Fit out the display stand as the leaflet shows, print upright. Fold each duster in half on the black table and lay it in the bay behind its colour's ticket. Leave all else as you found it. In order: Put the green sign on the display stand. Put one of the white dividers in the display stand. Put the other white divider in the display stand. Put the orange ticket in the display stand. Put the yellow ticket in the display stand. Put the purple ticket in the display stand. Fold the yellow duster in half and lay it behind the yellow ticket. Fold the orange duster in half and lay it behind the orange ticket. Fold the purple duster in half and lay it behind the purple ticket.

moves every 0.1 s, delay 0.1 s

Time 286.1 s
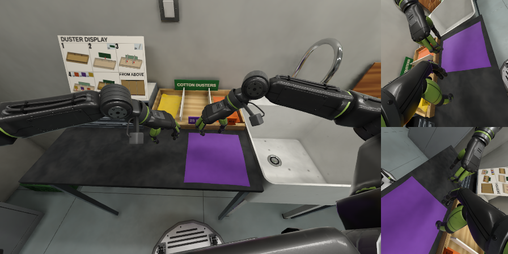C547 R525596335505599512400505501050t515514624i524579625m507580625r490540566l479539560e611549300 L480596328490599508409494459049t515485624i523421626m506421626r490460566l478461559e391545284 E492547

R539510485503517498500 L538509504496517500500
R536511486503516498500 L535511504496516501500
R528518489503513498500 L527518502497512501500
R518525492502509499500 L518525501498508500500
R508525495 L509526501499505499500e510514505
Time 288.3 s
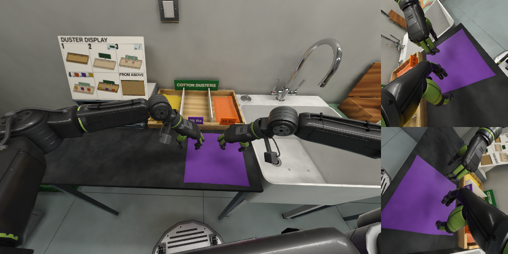C546 R545613327512598515405507532050t515514624i524579625m507580625r490540566l479539560e627554278 L499613331491600502401491489049t515485624i523421626m506421626r490460566l478461559e411555299 E492547

R501520496 L501519500
R501517497 L500517500
R500512498 L499512499
R500508498 L499508499
R499506498 L499507499
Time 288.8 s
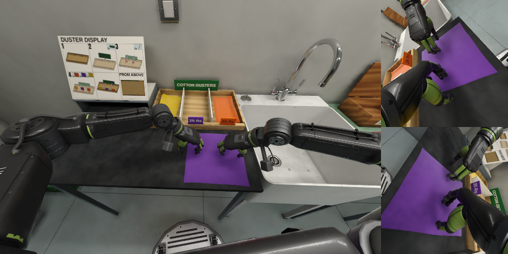C547 R545622326512598515406507532050t515514624i524579625m507580625r490540566l479539560e627556277 L499622331491600502401491489049t515485624i523421626m506421626r490460566l478461559e412560299 E492547

R499505499 L499505499
R499502499
hold
Ri501502501
hold
Li501499500
R499501499
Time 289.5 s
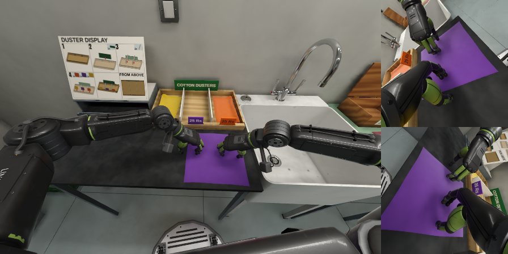C546 R545624327511598515405506532049t515514624i524578625m507580625r490540566l479539560e627557278 L499623331491600502401492489049t515485624i523421625m506421626r490460566l478461559e413562299 E492547

R497501499i501503500
R495501499
R493501499500500499500i501505501
R491501499i501507501 Li500498500
R490501499
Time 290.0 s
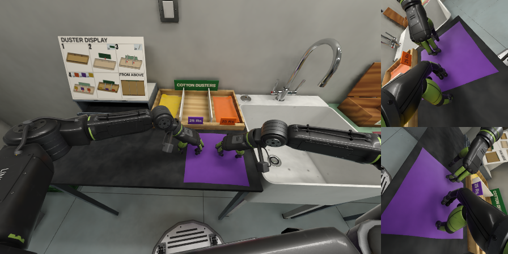C546 R543624327512598515406506532048t515514624i524575625m507580625r490540566l479539560e626557279 L499623331491600502401492489049t515485624i524421625m506421625r490460566l478461559e412562299 E492547

R491501499i501510501 Lm501499499
R493501499e497497507
Ri501511501e498499504 Li500498501m501499500
Ri501512501 Lm500500501
Ri501512500
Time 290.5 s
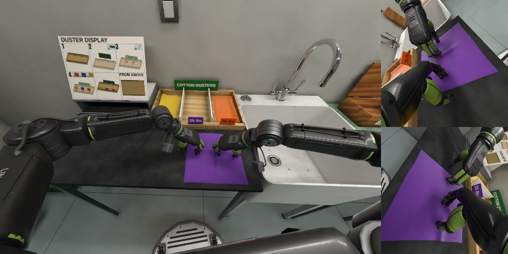C546 R541623327512598516406506532049t515514624i523576625m507580625r490540566l479539560e624557282 L499623331491600502401492489050t515485624i524421625m507420625r490460566l478461559e412562299 E492547

hold
R498497499i502512500 L499498498
R498489500 L499490497
R499484510501500501500 L499484488500501499500e495488499
R501485523502499504500i499495500 L500485474501501496500i500501500
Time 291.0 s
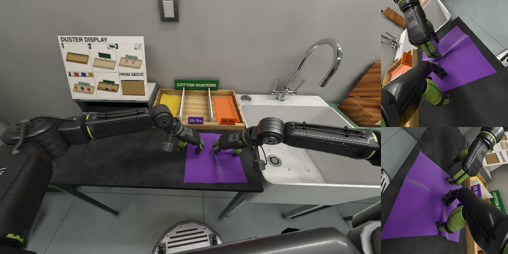C547 R540621327512598515406506532055t515514624i525588625m507580625r490540566l479539560e624557282 L499621330491600502401491489050t515485624i524419626m507420626r490460566l478461559e412561298 E492547

R501487533502499506500i499492500 L502488462501500495500
R499489538502499507500i499492500 L506489457500500495500
R496491536503498508500 L515491462500500498500
R492494527504498509500 L529495471499500503500
R489497517504498510500 L540497478499500507500
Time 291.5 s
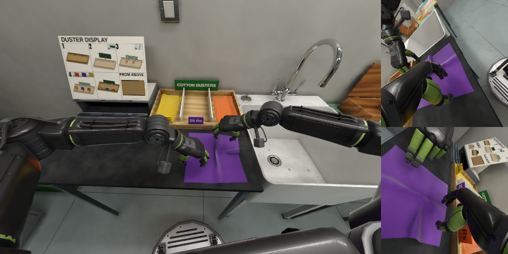C546 R540615346499598519405493530050t515514624i524580626m507580625r490540566l479539560e622557286 L505616312497600503401497489050t515485624i524420626m507420626r490460566l478461559e408558296 E492547

R487499512504498510500 L546499483499500509500
R487503508503499508500e495504506 L542503487500500508500e555491518
R488510504502499505500 L531510490500500506500e543498510
R491513501501499503500 L518514494
R494512499 L508513497
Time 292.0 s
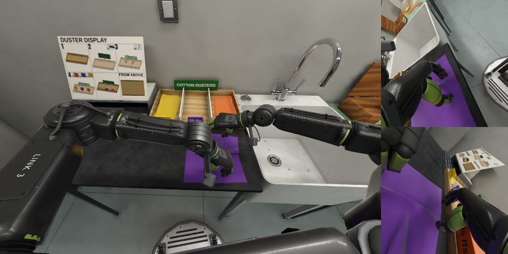C547 R532618351485596524406478526050t515514624i524579626m507580625r490540566l479539560e619559289 L525618304483599502402483490050t515485624i524420626m507420626r490460566l478461559e433555306 E492547

R497510499 L502510499
R499509499 L500508499
R499506499 L500506499
hold
Li500499500
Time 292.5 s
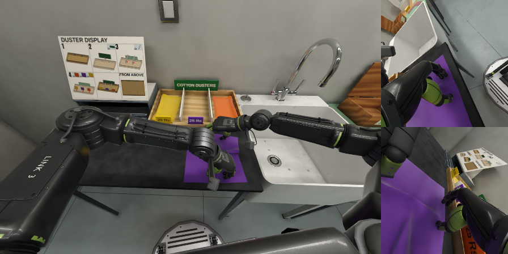C546 R532623352484596524406478526050t514514624i524579626m507580625r490540566l479539560e618562290 L527623305484599502402484489049t515485624i523422626m507420626r490460566l478461559e437559306 E492547

Li501498500
hold
Rt501500501 L497502499i501497500
R498502499 L496502499
R495501499 L493502500i501497500
R490502499 L489502500
R486502499t501502500 L485502500
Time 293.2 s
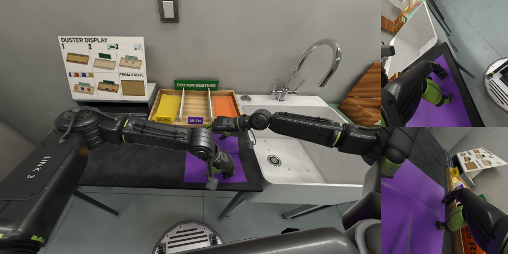C546 R531622352484596524406478526052t515513625i524579626m507580625r490540566l479539560e618562291 L526623305484599502402485489050t515485624i524419625m507420626r490460566l478461559e435559306 E492547

R482502499t502505500 L482503500i500503500
R481502500t503507500 L481503501i499507500
R483502499t504508500 L481503501i499510500
R488502498t504509499 L485503500i498511500
R493502498t504509499 Li498512500
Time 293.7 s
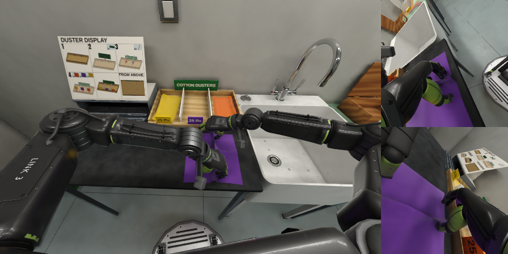C546 R524622353485596524406478526054t513510625i524579626m507580625r490540566l479539560e614562296 L519623305485599502402486489053t515485624i525413625m507420626r490460566l478461559e428559305 E492547

Rt504507499 Li498512500
Li499512500
Rt503503500 Li499511500
Rt502501501
hold
